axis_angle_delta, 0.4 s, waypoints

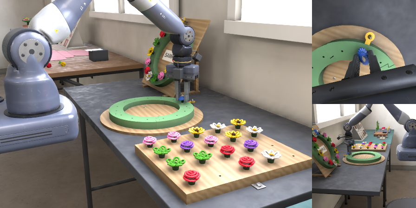R 577 57 55, 0 0 -100, 59 -81 0, 22. Base. Camera -17 -1006 396, 40 87 -29, 91 -42 -2

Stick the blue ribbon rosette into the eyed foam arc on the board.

rotation: 0.82 0.54 -0.19 0.3; gripper: 5.6
base: 0.0 0.0 0.0
